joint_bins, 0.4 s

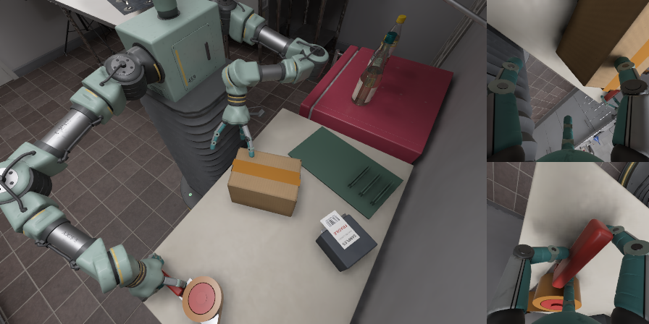R joints 64 83 -85 91 -113 74 77, 398 -561 19, 12 4 -99, 1 100 4, 68, tips 0 -7 134, 54 28 146, -49 32 148. L joints 76 10 -87 136 -156 104 81, 312 -90 126, 20 -42 -89, 96 -12 27, 142, tips 0 83 146, 71 -41 147, -71 -41 146. Torso joints 406. Base. Camera 661 -438 754, -37 41 -83, 79 61 -6

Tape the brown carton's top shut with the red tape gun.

129 126 127 126 126 134 126 181 128 111 134 127 140 127 122 139 124 128 128 128 128 128 128 128 239 128 128 128 128 128 128 128 128 128 128 128 128 128
